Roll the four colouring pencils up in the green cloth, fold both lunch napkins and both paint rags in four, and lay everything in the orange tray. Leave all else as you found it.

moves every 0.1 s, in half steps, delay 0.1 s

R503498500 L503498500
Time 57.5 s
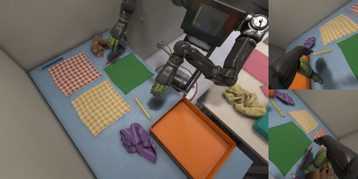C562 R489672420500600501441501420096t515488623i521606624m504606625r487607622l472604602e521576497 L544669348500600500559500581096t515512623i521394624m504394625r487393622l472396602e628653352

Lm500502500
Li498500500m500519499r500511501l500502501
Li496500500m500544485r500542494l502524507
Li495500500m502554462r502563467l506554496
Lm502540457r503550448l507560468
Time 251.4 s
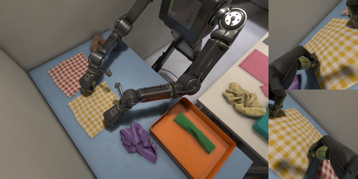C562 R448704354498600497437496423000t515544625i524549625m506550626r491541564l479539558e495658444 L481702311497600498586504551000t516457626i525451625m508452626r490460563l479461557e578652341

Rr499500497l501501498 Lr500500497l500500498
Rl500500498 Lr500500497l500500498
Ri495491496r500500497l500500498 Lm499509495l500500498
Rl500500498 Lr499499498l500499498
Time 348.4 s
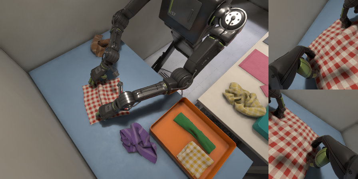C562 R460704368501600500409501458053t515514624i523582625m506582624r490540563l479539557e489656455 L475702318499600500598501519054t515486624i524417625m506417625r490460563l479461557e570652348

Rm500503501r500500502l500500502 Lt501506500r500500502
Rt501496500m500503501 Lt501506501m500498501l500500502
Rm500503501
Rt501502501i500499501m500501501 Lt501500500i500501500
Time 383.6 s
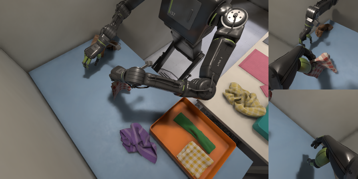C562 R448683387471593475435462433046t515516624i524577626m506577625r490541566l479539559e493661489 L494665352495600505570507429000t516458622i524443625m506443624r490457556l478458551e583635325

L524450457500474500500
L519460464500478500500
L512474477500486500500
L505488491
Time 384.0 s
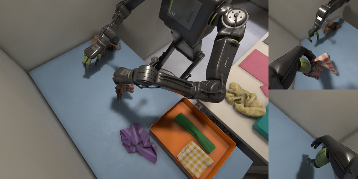C562 R448683386471593475436462433046t515516624i524577626m506577625r490541566l479539559e493661489 L498655343494600504582507443000t516458622i524444625m506444624r490457556l478458551e590631321

L503496500
hold
hold
hold
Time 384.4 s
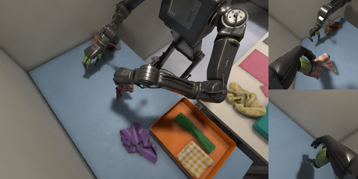C562 R448683387471593475435462433046t515516624i524577626m506577625r490541566l479539559e493661489 L498655342494600504582507444000t516458622i524444625m506444624r490457556l478458551e591630320

hold
L503498500
hold
hold
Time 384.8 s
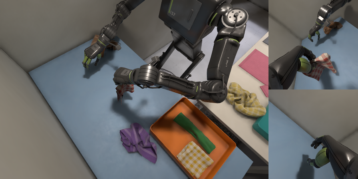C562 R448683387471593475436462433046t515516624i524577626m506577625r490541566l479539559e493661489 L498655342494600504582507444000t516458622i524444625m506444624r490457556l478458551e591630320

hold
hold
hold
hold
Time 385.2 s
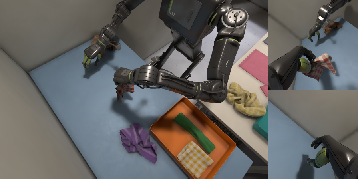C562 R448683387471593475436462433046t515516624i524577626m506577625r490541566l479539559e493661489 L498655342494600504582507444000t516458622i524444625m506444624r490457556l478458551e591630320

hold
hold
hold
hold
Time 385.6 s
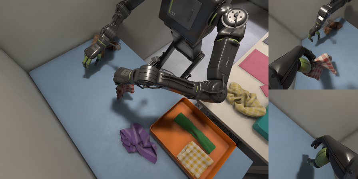C562 R448683387471593475436462433046t515516624i524577626m506577625r490541566l479539559e493661489 L498655342494600504582507444000t516458622i524444625m506444624r490457556l478458551e591630320

hold
hold
L502498496500496500500
L502496483500490500500
L501494463500482500500e501512504
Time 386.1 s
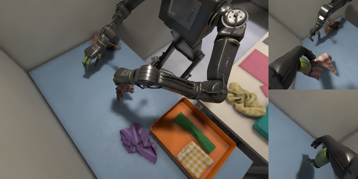C562 R448683387471593475436462433046t515516624i524577626m506577625r490541566l479539559e493661489 L498655341494600504584507445000t516458622i524444625m506444624r490457556l478458551e591630320

L502494442500472500500e503526510
L508496424500462500500e508528509
L515496405498452501500e513530510
L527500388498444501500e517534512
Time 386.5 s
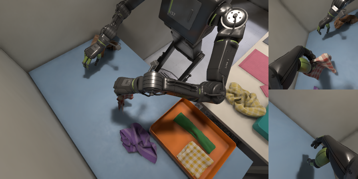C562 R448684387471593475435462433046t515516624i524577626m506577625r490541566l479539559e493661489 L499654327493600503594507467000t516458622i524444625m506444624r490457556l478458551e593635321

L545506375499440498500e523536512
R501498502 L563512368499436498500e529538513
L576518368497432500500e534540516
L588522377497434500500e535538518
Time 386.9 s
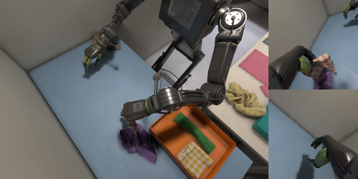C562 R448683387471593475435462433046t515516624i524577626m506577625r490541566l479539559e493661489 L509656299493600500599507514000t516458622i524444625m506444624r490457556l478458551e598643324

L595522391499438498500e535534518
L591522410499446498500e531528516
L581520431497456500500e525524515
L563514451497468500500e519518513
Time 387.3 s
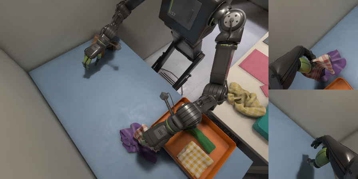C562 R448683386471593475436462433046t515516624i524577626m506577625r490541566l479539559e493661489 L529662276494600497584507555000t516458622i524444625m506444624r490457556l478458551e606650328

L540508473499480498500e511510507
L518502490499490498500
hold
hold
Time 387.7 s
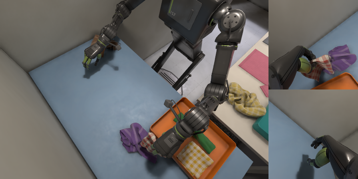C562 R448683386471593475436462433046t515516624i524577626m506577625r490541566l479539559e493661489 L536664270495600496576507565000t516458622i524444625m506444624r490457556l478458551e609653329

hold
hold
hold
hold
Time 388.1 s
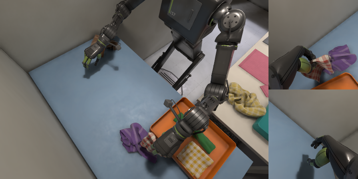C562 R448683386471593475436462433046t515516624i524577626m506577625r490541566l479539559e493661489 L536664270495600495576507565000t516458622i524444625m506444624r490457556l478458551e609653329

L500496503
hold
hold
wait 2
L500506500
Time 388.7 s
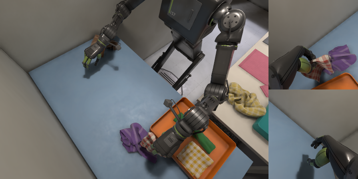C562 R448683386471593475436462433046t515516624i524577626m506577625r490541566l479539559e493661489 L536663271495600495576507565000t516458622i524444625m506444624r490457556l478458551e609653329

L502516499
L506526498500500503500
L512530498498500504500
L519524508497500503500
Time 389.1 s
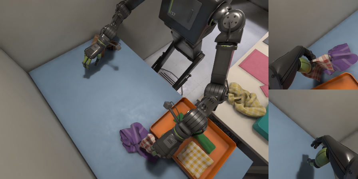C562 R448683386471593475436462433046t515516624i524577626m506577625r490541566l479539559e493661489 L537668270494600495576508565000t516458622i524444625m506444624r490457556l478458551e610654330

L526514520497500503500
L529510526
L530508527498500501500
L530506527498500501500
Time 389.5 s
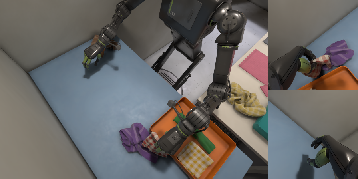C562 R448683386471593475436462433046t515516624i524577626m506577625r490541566l479539559e493661489 L542672274492599494575510565000t516458622i524444625m506444624r490457556l478458551e617658334

L532506526498500501500
L532506526498500501500
L530506527500500503500
L530506527500500503500
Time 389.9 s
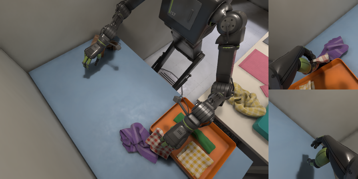C562 R448683386471593475436462433046t515516624i524577626m506577625r490541566l479539559e493661489 L549674279491599492575512565000t516458622i524444625m506444624r490457556l478458551e625662339

L530508527497500503500
L529512526497500503500
L527518524497500503500
L525522521497500503500
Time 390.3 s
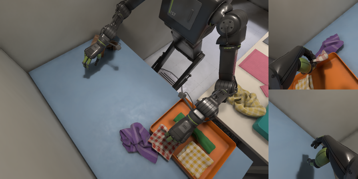C562 R448683387471593475436462433046t515516624i524577626m506577625r490541566l479539559e493661489 L555677284488599490575515565000t516458622i524444625m506444624r490457556l478458551e633664344

L522526521497502505500
L522526521497502505500
L523526522495500504500
L523526522494500505500
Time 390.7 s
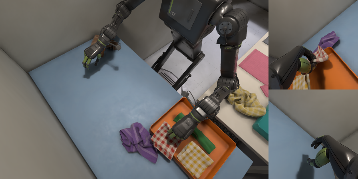C562 R448683386471593475436462433046t515516624i524577626m506577625r490541566l479539559e493661489 L560683289485598488575519564000t516458622i524444625m506444624r490457556l478458551e640667352

L522526521495500507500e521514545
L520524518497500505500
L517520514497500503500
L514520514497500503500
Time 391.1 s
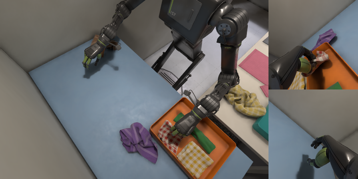C562 R448683387471593475436462433046t515516624i524577626m506577625r490541566l479539559e493661489 L564689292481597484574524563000t516458622i524444625m506444624r490457556l478458551e645670361

L514520514497500503500
L513518513498500504500
L513518513498500504500
L514520511497500503500
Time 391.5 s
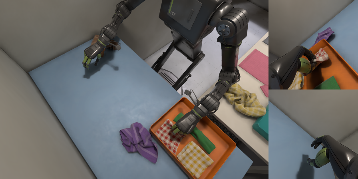C562 R448683386471593475436462433046t515516624i524577626m506577625r490541566l479539559e493661489 L567693295479596483573527562000t516458622i524444625m506444624r490457556l478458551e649671367

L514518511497500503500
L510514510497500503500
L506510508497500503500
L504504505
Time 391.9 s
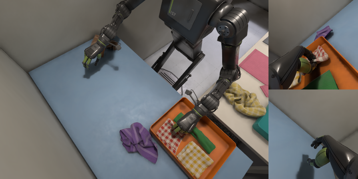C562 R448683387471593475436462433046t515516624i524577626m506577625r490541566l479539559e493661489 L569697297477595480573530562000t516458622i524444625m506444624r490457556l478458551e652671372

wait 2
L501498502
Lt500496499i499502499m500501499r500501502l500501501
Lt499508501i500494500m500493500r500501504l501502505
Lt499517502i500488501m501488501r500503507l501502507
Lt499518502i501488501m501488501r500502507l501501506
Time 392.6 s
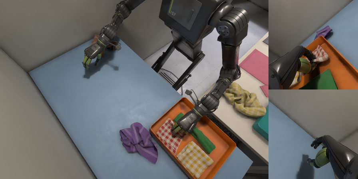C562 R448683387471593475436462433046t515516624i524577626m506577625r490541566l479539559e493661489 L570698297477595480573531561001t516459622i523443624m506442624r490458558l478460552e652671373

Lt500511501r500501505
Lr500500502l500500502
Lr500500502
hold
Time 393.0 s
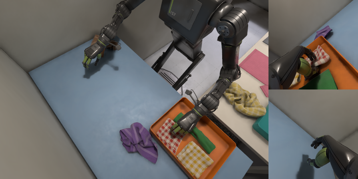C562 R448683387471593475436462433046t515516624i524577626m506577625r490541566l479539559e493661489 L570698297477595480573531561030t515476624i524431625m507430625r490460565l479461559e652671373

hold
hold
L501496502
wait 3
L503496503
hold
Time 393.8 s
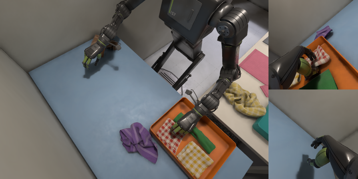C562 R448683387471593475436462433046t515516624i524577626m506577625r490541566l479539559e493661489 L570697297477595480573531561031t515476624i524431625m507430625r490460566l479461559e652670373

hold
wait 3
L501496502
hold
hold
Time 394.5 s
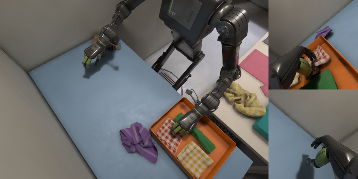C562 R448683387471593475436462433046t515516624i524577626m506577625r490541566l479539559e493661489 L570697298477595480573531561031t515476624i524431625m507430625r490460566l479461559e653670374

hold
L501498502
hold
L501496502
L503496503
L505492506
L506488508
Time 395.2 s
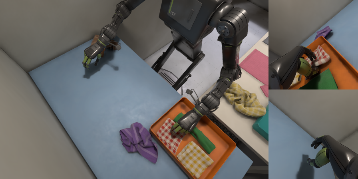C562 R448683387471593475436462433046t515516624i524577626m506577625r490541566l479539559e493661489 L570697298477595480573531561031t515476624i524431625m507430625r490460566l479461559e653670374

L509486508
L510486510
L509484508
L508482506
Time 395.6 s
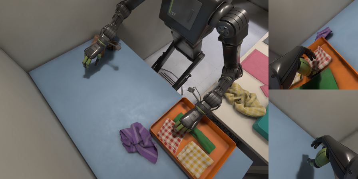C562 R448683387471593475436462433046t515516624i524577626m506577625r490541566l479539559e493661489 L572694300476595480573531561031t515476624i524431625m507430625r490460566l479461559e655669375

L509480508
L508476509
L509472508
L508468506
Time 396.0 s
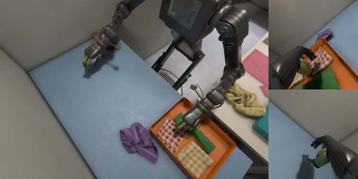C562 R448683387471593475436462433046t515516624i524577626m506577625r490541566l479539559e493661489 L574689301476595480573531561031t515476624i524431625m507430625r490460566l479461559e657668375

L504466507
L498466507t500505500i500495500m500495500
L483460504503502497500
L466454502505504496500
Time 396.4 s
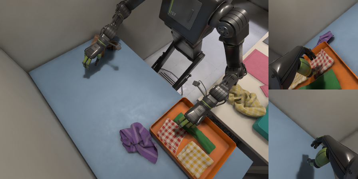C562 R448683387471593475436462433046t515516624i524577626m506577625r490541566l479539559e493661489 L574682302477595480573530562035t515478624i524428625m507428625r490460566l479461559e658667374

L447448502505508493500
L436446501506510492500
L430446500506508492500e435490414
L428450500506508492500e424488420
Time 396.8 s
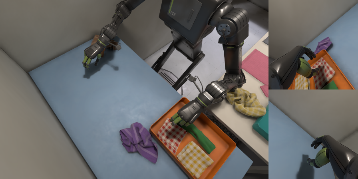C562 R448683387471593475436462433046t515516624i524577626m506577625r490541566l479539559e493661489 L562671302481597486578524558040t515481624i524426625m507425625r490460566l479461559e650666358

L421464498506508492500
L415480494506508492500
L414488493504508492500
L414488493504508492500
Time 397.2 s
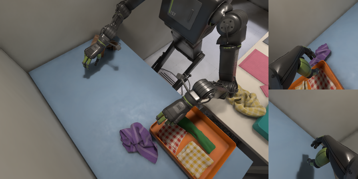C562 R448683386471593475436462433046t515516624i524577626m506577625r490541566l479539559e493661489 L544665301487599492582515555040t515481624i524426625m507425625r490460566l479461559e632663342

L414488493505508493500
L420490493505506493500
L451494497
hold
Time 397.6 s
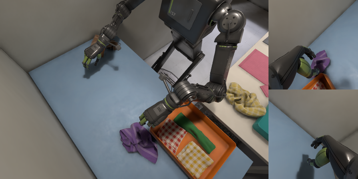C562 R448683386471593475435462433046t515516624i524577626m506577625r490541566l479539559e493661489 L526664300493600496586508551040t515481624i524426625m507425625r490460566l479461559e613659335

hold
L504496502
L501500502500502500500t500499500i500501500
L491512502500506500500t500494500i499503500m499502500r500500499
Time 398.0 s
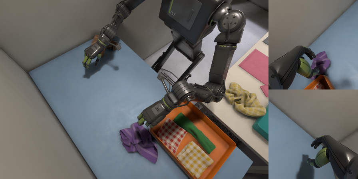C562 R448683387471593475436462433046t515516624i524577626m506577625r490541566l479539559e493661489 L526663300493600495586509551040t515481624i524426625m507425625r490460566l479461559e611658334

L480526501502512499500t500498500i500502500r499500500
L470544504503520497500t500494499i499503499m500503499r500500499
L461556506500526497500t500501500i500499500m500501500r500500501
L457560504500526497500i500499500
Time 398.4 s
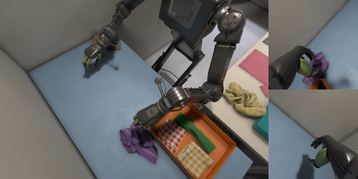C562 R448683387471593475436462433046t515516624i524577626m506577625r490541566l479539559e493661489 L520671300494600498591506540032t515476624i523429625m506428625r490460566l478461559e609659335

L457558504500526497500
L467548504500522497500
L477532503502514499500t500501500
L490514503500506500500
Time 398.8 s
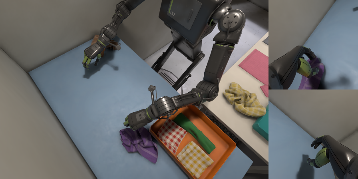C562 R448683386471593475435462433046t515516624i524577626m506577625r490541566l479539559e493661489 L512683301497600499597503523035t515478624i524428625m506428625r490460566l478461559e603658336

L498502501
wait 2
L501498502
hold
L501500502500504500500t500497500i500501500m500501500r500500499
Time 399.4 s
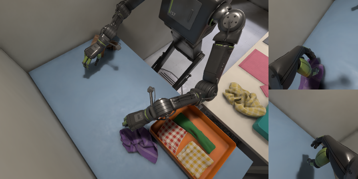C562 R448683387471593475436462433046t515516624i524577626m506577625r490541566l479539559e493661489 L511685301497600499597503522036t515479624i524428625m506428625r490460567l478461559e602658336

L501504502500510500500t501493499i500503499m500503499r500500498l500500499
L503512500501516502500t500498500i500501500m500501500r500500499l501500500
L503518500501524502500t500502500r500500501
L503522500500528500500r500500501l500500501
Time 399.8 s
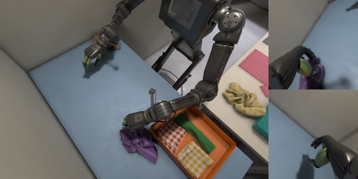C562 R448683387471593475436462433046t515516624i524577626m506577625r490541566l479539559e493661489 L511687301496600500599504513030t515475624i524429625m506429625r490460565l479461559e602658335

L504522502500528500500
L504522502500526500500
L503520500500522500500
L501518502500516500500
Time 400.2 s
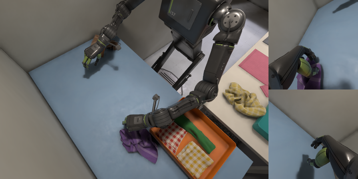C562 R448683387471593475436462433046t515516624i524577626m506577625r490541566l479539559e493661489 L511692301497600501600503492034t515478624i524429625m506429625r490460566l478461560e601656334

L501516502
L501514502
L503514503
L503514503
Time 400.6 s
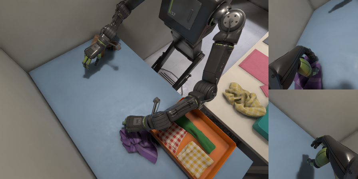C562 R448683387471593475436462433046t515516624i524577626m506577625r490541566l479539559e493661489 L511696301497600501599503487034t515478624i524429625m506429625r490460566l478461560e599656334

L503514500
L503512500
L501510502
hold
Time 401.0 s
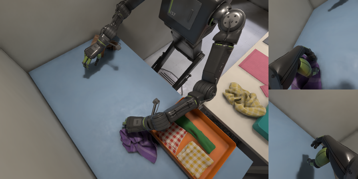C562 R448683387471593475436462433046t515516624i524577626m506577625r490541566l479539559e493661489 L511700301497600501599503487034t515478624i524429625m506429625r490460566l478461560e599657335

L501500502
hold
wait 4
L502490499500506500500
L503484495500510500500
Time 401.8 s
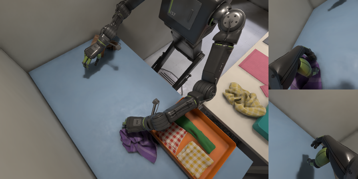C562 R448683387471593475436462433046t515516624i524577626m506577625r490541566l479539559e493661489 L511701301497600501599503487034t515478624i524429625m506429625r490460566l478461560e599657335

L505486493499512498500
L508492494499514498500
L508494491500514500500
L508498488500514500500
